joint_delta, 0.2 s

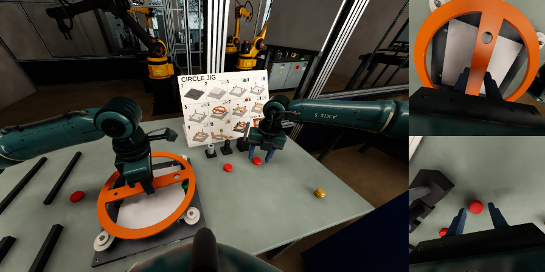R joints 102 44 -108 99 -83 79 -112, 477 -208 878, 0 0 -100, -26 -97 0, 51. L joints 82 47 -73 130 93 -102 13, 332 152 929, 0 0 -100, -94 -34 0, 34. Torso joints 322. Base. Head 0 38. Camera 116 0 1263, 79 0 -61, 0 -100 0

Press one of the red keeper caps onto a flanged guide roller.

R484498495496487485501500 L487501492499485508496468 B500500500
